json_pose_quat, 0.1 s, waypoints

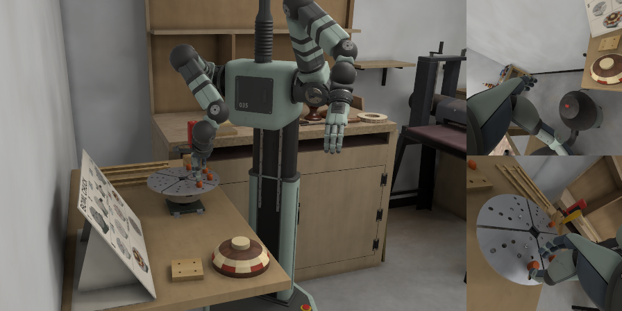R 377 -85 142, 0 0 -100, -80 -60 0, 32, tips 13 17 104, 20 62 105, 6 61 105, -8 34 55. L 416 353 318, -1 0 -100, -98 -18 1, 81, tips 13 31 88, 18 -110 90, 4 -111 90, -11 -111 88. Base. Camera 1505 608 654, -85 -42 -32, -45 89 1
{"right": {"position": [0.377, -0.085, 0.142], "rotation": [0.001, 0.896, -0.445, 0.002], "gripper": 0.032, "thumb": [0.013, 0.017, 0.104], "index": [0.020, 0.062, 0.105], "middle": [0.006, 0.061, 0.105], "ring": [-0.008, 0.034, 0.055]}, "left": {"position": [0.416, 0.353, 0.318], "rotation": [0.000, 0.768, -0.641, -0.004], "gripper": 0.081, "thumb": [0.013, 0.031, 0.088], "index": [0.018, -0.110, 0.090], "middle": [0.004, -0.111, 0.090], "ring": [-0.011, -0.111, 0.088]}, "base": [0.000, 0.000, 0.000]}

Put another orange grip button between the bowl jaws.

{"right": {"position": [0.392, -0.123, 0.152], "rotation": [0.002, 0.936, -0.353, 0.001], "gripper": 0.033, "thumb": [0.013, 0.016, 0.104], "index": [0.020, 0.063, 0.105], "middle": [0.006, 0.062, 0.105]}, "left": {"rotation": [-0.001, 0.765, -0.644, -0.003], "index": [0.018, -0.111, 0.090], "middle": [0.004, -0.110, 0.091]}, "base": [0.000, 0.000, 0.001]}
